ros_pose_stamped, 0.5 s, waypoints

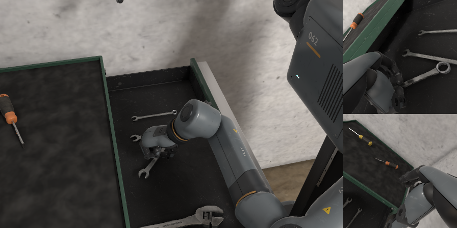R 460 -293 387, 0 0 -100, 100 0 0, 96, tips 17 -13 122, 29 106 124, 6 107 125, -18 107 121. L 474 -92 17, 1 1 -100, -85 53 0, 0, tips 17 -34 107, 25 -55 109, 6 -44 65, -13 -41 58. Camera 582 501 772, -17 -69 -70, -97 23 1
right_pose: {position: {x: 0.4603, y: -0.2933, z: 0.3867}, orientation: {x: -0.707, y: -0.708, z: 0.000, w: 0.001}}
right_gripper: {position: 0.0960}
right_thumb: {thumb_x: 0.0168, thumb_y: -0.0127, thumb_z: 0.1219}
right_index: {index_x: 0.0291, index_y: 0.1059, index_z: 0.1235}
right_middle: {middle_x: 0.0056, middle_y: 0.1070, middle_z: 0.1246}
right_ring: {ring_x: -0.0180, ring_y: 0.1068, ring_z: 0.1211}
left_pose: {position: {x: 0.4743, y: -0.0924, z: 0.0168}, orientation: {x: -0.486, y: 0.874, z: 0.002, w: 0.007}}
left_gripper: {position: 0.0000}
left_thumb: {thumb_x: 0.0167, thumb_y: -0.0341, thumb_z: 0.1069}
left_index: {index_x: 0.0246, index_y: -0.0547, index_z: 0.1090}
left_middle: {middle_x: 0.0056, middle_y: -0.0440, middle_z: 0.0647}
left_ring: {ring_x: -0.0134, ring_y: -0.0409, ring_z: 0.0576}

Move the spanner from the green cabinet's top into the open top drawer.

right_pose: {position: {x: 0.4603, y: -0.2933, z: 0.3865}, orientation: {x: -0.707, y: -0.707, z: 0.000, w: 0.001}}
left_pose: {position: {x: 0.4744, y: -0.0925, z: 0.0287}, orientation: {x: -0.485, y: 0.874, z: 0.004, w: 0.007}}
left_thumb: {thumb_x: 0.0188, thumb_y: -0.0448, thumb_z: 0.1023}
left_index: {index_x: 0.0237, index_y: -0.0439, index_z: 0.1021}
left_middle: {middle_x: 0.0056, middle_y: -0.0450, middle_z: 0.0637}
left_ring: {ring_x: -0.0133, ring_y: -0.0411, ring_z: 0.0572}
